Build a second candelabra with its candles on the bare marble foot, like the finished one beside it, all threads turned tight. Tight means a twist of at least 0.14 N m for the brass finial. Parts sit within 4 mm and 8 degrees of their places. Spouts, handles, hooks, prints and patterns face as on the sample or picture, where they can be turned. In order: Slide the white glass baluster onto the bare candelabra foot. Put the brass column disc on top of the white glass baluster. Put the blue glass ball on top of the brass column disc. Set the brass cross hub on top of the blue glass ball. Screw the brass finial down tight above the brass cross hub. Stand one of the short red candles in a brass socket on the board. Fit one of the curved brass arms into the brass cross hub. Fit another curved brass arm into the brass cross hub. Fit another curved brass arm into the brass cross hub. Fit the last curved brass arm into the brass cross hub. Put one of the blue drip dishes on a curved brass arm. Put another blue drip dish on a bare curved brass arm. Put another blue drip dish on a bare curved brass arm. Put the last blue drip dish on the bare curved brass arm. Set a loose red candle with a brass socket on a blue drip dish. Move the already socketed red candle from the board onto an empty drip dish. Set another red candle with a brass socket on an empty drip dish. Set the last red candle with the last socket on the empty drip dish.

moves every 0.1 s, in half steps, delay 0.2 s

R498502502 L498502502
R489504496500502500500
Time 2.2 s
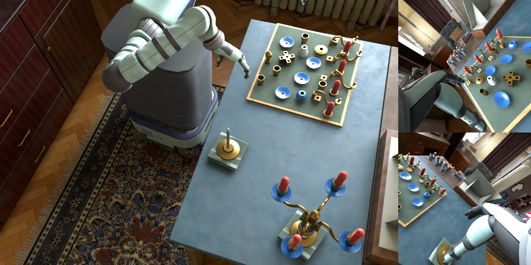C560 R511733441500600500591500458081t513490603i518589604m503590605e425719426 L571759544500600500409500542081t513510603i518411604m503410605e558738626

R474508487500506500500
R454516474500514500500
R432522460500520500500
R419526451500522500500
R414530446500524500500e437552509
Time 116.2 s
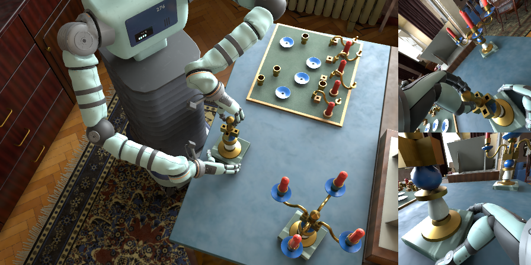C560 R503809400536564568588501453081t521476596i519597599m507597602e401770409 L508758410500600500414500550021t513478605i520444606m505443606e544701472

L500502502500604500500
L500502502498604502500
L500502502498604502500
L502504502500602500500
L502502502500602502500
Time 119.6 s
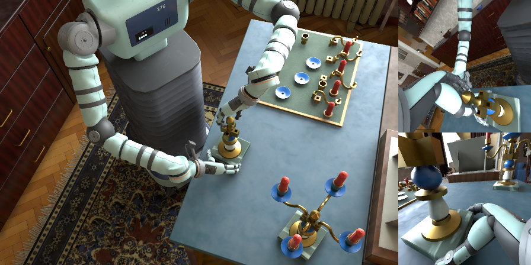C560 R503809400536564568588501453081t521477596i519597599m507597602e401770410 L509759411501600501583499556034t513484605i520437605m505438605e557721489

L500502502500398502500
L500502500500396500500
L498500500500396500500
L498500498498396500500
L498502498498396500500
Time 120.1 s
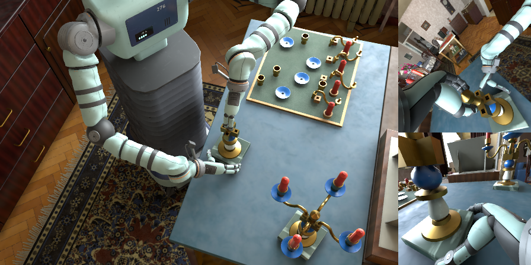C560 R503809400536564568588501453081t521477596i519597599m507597602e401770410 L508759411500600501500499600034t513484605i520437605m505438605e557712488

L500502500500396500500
L500502500502396498500
L500500500502396498500
L500498500500410498500
L500498502500448498500
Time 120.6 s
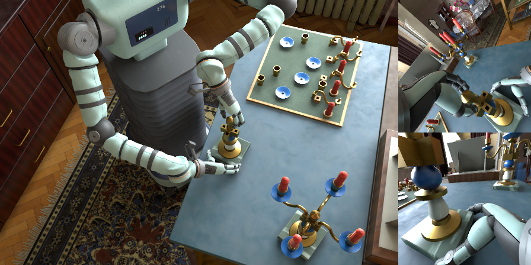C560 R503809400536564568588501453081t521477596i519597599m507597602e401770410 L508759410499600500417499555034t513484605i520437605m505438605e542698470

L500500502
Rt488509504
hold
Lt500494500i500504500m501504500
Lt500493500i500505500m501505500
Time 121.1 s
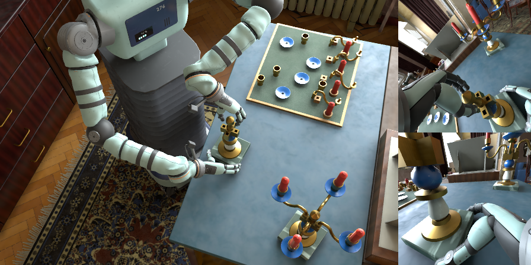C560 R503809400536564568588501453081t521476596i519597599m507597602e401770410 L509758410500600499403500526034t513484605i520437605m505438605e536694467

Lt500493500i500505500m500505500
Lt500494500i500505500m500506500
Lt500499500i500505500m500506500
Li500505500m500501500
Lt500494498i500501499m500502498
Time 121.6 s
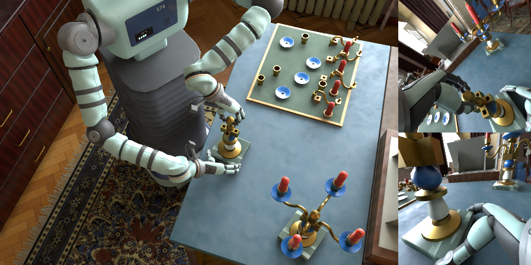C560 R503809400536564568588501453081t521476596i519597599m507597602e401770410 L508758410500600500403500526023t513478605i520443605m505443606e536694467

Lt501489497i499502499m500503498
L500504502500512500500
L500504502500552500500t501491498
L500502502500588500500
L502502502500600500500m500505499
L502504502500602500500
